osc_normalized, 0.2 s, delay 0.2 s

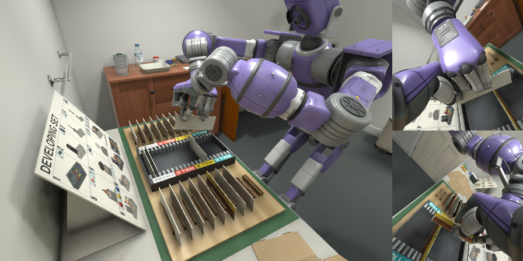R 537 -1 1033, 27 5 -96, -1 100 5, 3, tips 15 34 125, 16 59 125, 7 44 74, -10 40 66. L 604 -1 1046, 25 -10 -96, -10 99 -12, 0, tips 16 -40 124, 17 -52 126, 6 -45 63, -10 -43 56. Base. Camera 824 536 1348, -38 -76 -52, -90 44 0

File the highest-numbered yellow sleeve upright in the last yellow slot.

[0.000, 0.000, 0.000, 0.000, 0.000, 0.000, 0.94, 0.000, 0.000, 0.000, 0.000, 0.000, 0.000, 0.000, 0.000, 0.000, 0.000, 0.000, 0.000, 0.000, 0.000, 0.000, 0.000, 0.000, 0.000, 1.00, 0.000, 0.000, 0.000, 0.000, 0.000, 0.000, 0.000, 0.000, 0.000, 0.000, 0.000, 0.000, 0.000, 0.000, 0.000]
